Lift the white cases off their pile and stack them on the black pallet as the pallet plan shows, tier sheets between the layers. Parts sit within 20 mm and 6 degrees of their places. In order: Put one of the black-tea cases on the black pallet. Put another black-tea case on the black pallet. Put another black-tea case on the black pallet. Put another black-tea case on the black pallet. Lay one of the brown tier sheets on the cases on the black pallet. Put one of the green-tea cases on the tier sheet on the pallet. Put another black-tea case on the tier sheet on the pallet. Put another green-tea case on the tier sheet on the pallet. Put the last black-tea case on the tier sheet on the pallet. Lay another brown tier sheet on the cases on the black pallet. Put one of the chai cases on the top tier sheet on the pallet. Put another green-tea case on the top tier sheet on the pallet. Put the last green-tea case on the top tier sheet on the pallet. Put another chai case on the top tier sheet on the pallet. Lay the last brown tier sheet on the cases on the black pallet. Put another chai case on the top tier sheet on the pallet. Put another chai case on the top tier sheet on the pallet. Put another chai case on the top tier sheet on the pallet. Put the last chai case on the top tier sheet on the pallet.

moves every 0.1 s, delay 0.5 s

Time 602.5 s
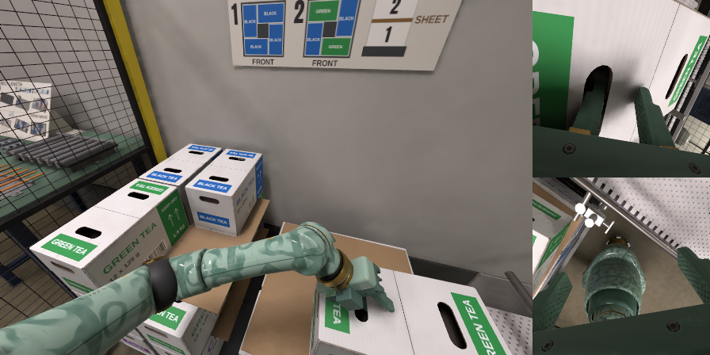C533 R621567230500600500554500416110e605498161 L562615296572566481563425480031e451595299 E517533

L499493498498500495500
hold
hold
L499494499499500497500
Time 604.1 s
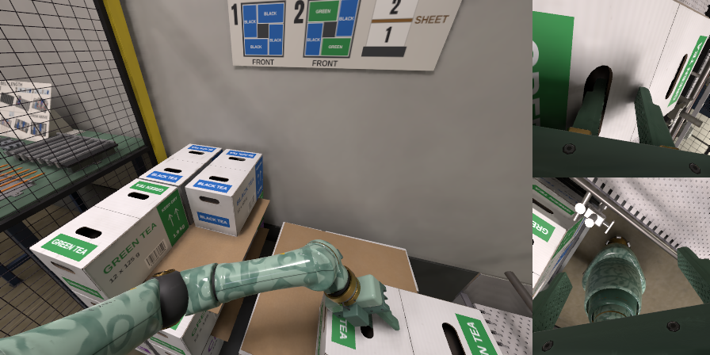C533 R621567230500600500554500416110e605498161 L566626293571567478564426481031e456599295 E517533

hold
hold
L500503499501500502510
L500500500502500505506
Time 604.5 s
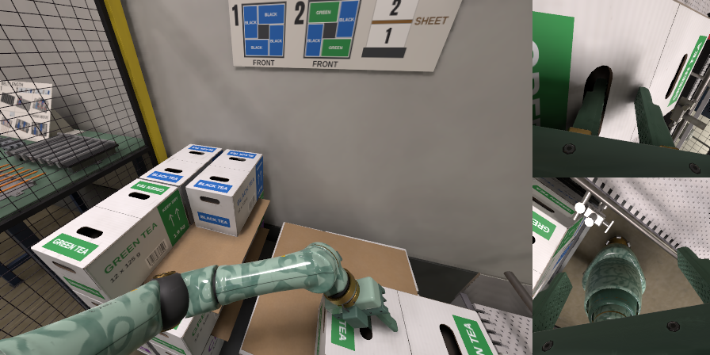C533 R621567230500600500554500416110e605498161 L566628294571567478564426481030e456599295 E517533

L498500500503500508500
L494499501503500510500
L488493503504500513500
L484485505504500515500
L480475506503500511500
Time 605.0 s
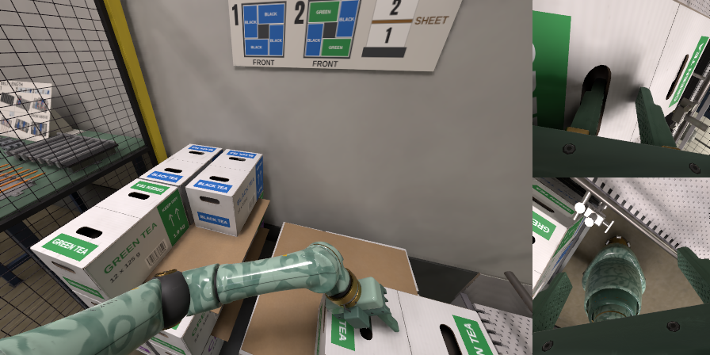C533 R621567230500600500554500416110e605498161 L567627293569569479566428480040e457599295 E517533

L477468508502500505500
L471467515501496502500
L467469523500492501500e470486514
L463474531500488500500
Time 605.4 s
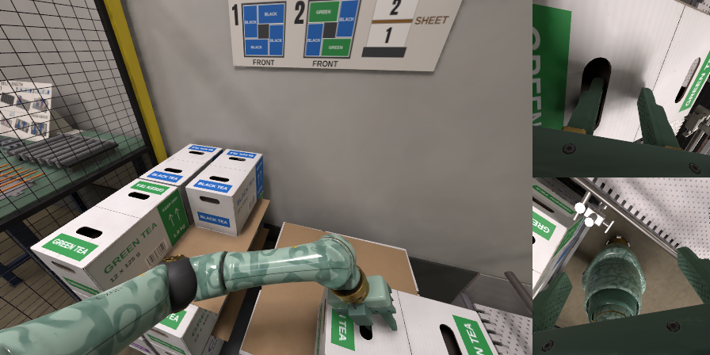C533 R621567230500600500553500416110e605498161 L563625294557581483577441477036e460593299 E517533

L461479535500485500500
L460481538499483500500
L460484539499483501500
L460486540500482501500
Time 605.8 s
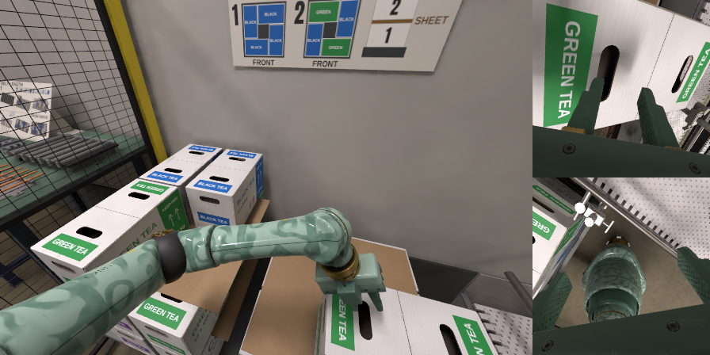C533 R621567230500600500554500416110e605498161 L553613299551585487582447479036e456583307 E517533

L460486540500482501500
L460487540500482500500
L460487540500481500500
L460487540501481500500
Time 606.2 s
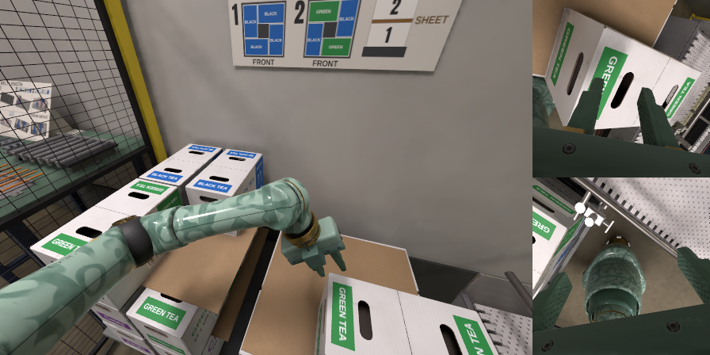C533 R621567230500600500553500416110e605498161 L537603314554584498584446498036e440578310 E517533

L460487539501481501500
L460488539500481501500
L460488540500481500500
L460488540500481500500
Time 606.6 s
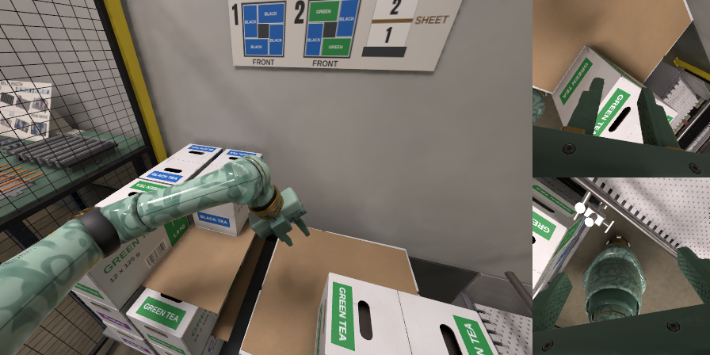C533 R621567230500600500553500416110e605498161 L522598329552585510583447518036e425572310 E517533

L460488540500481500500
L460488539500481500500
L460488539501481500500
L460488540501481501500
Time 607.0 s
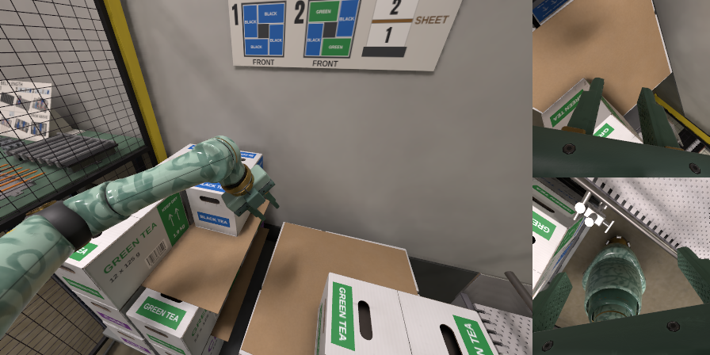C533 R621567230500600500554500416110e605498161 L502593348546585526573447543036e414567309 E517533

L460489540500481501500
L461491541500481500500
L462494542501482500504
L466501542501483501500
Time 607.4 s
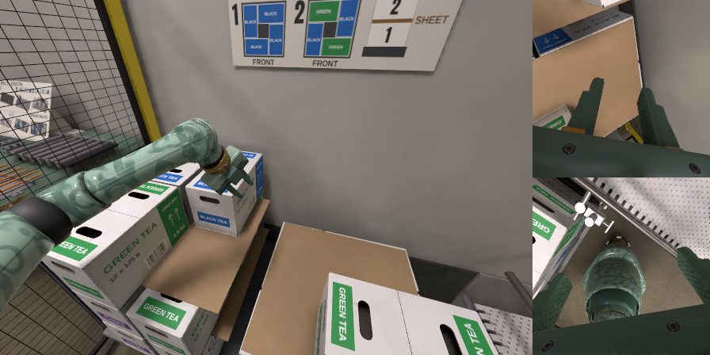C533 R621567230500600500554500416110e605498161 L485588365537585538558447562036e407562307 E517533

L472508539501485501505
L485516531501490500500
L496521523
L503521515
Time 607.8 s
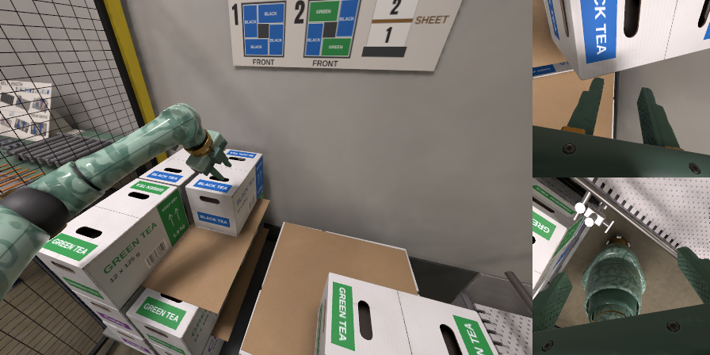C533 R621567230500600500554500416110e605498161 L468584383525585546539447575036e407559307 E517533

L506517509
L505510503
hold
hold
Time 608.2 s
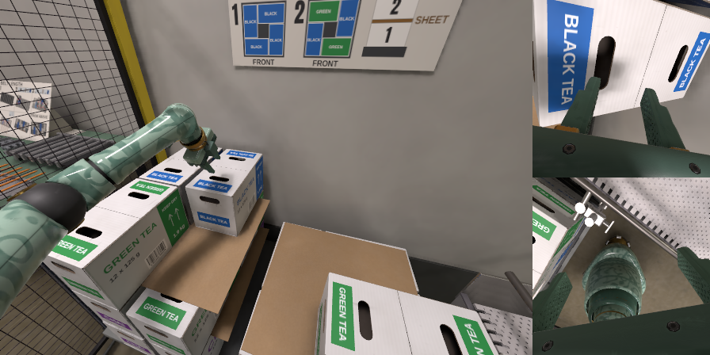C533 R621567230500600500554500416110e605498161 L459588398516585550525447581043e412558310 E517533

hold
hold
L500500500
L500502502
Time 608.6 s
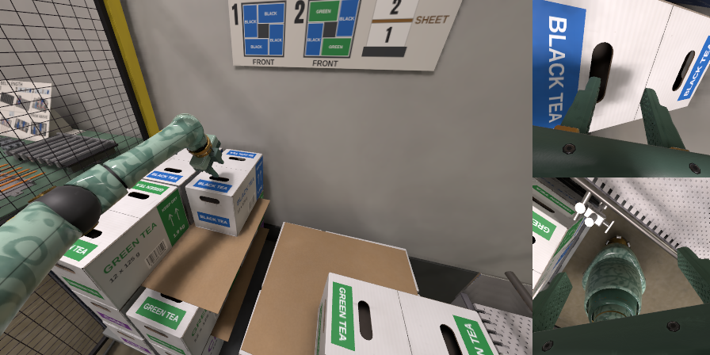C533 R621567230500600500554500416110e605498161 L460594402516585551525447581043e417561311 E517533

L501506505
L502509507500499500500
L502511507
L502511507
L502510507
L503509508
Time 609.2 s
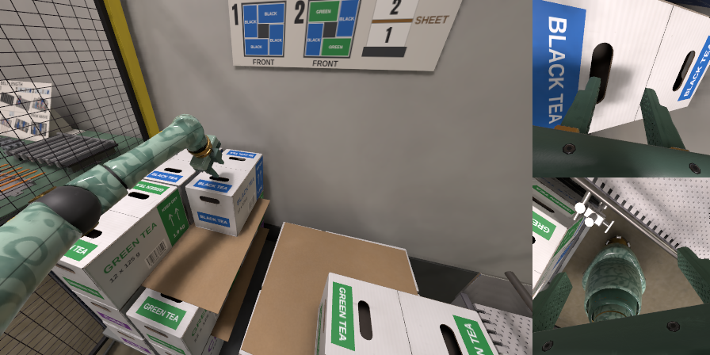C533 R621567230500600500553500416110e605498161 L460595402516585551525447581043e417561311 E517533

L502508509
L503508508502500500500
L502508507505500499500
L502508507510500497500
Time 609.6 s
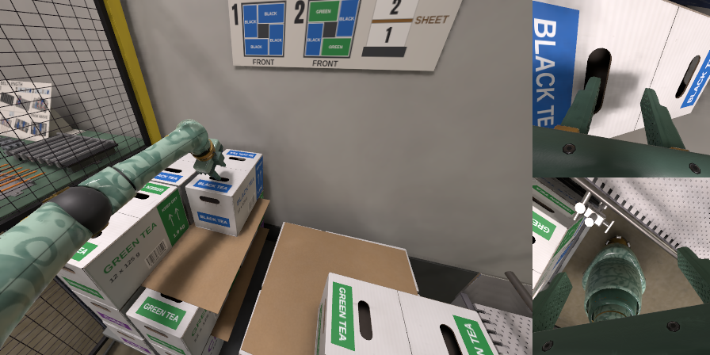C533 R621567230500600500554500416110e605498161 L461599405516585551525447581043e421562312 E517533

L501506506515500495500
L501502504515500495496
L500498501514500496500
L500498500510500497496
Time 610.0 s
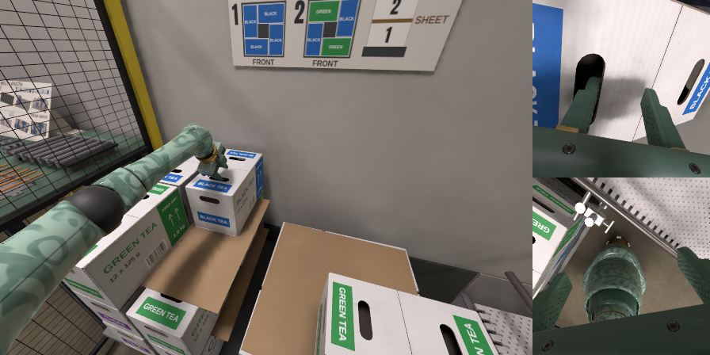C533 R621567230500600500554500416110e605498161 L462603409516584551525446581044e426563314 E517533

L500499500505500498496
L501499501503500499496
L501498501503500499496
hold
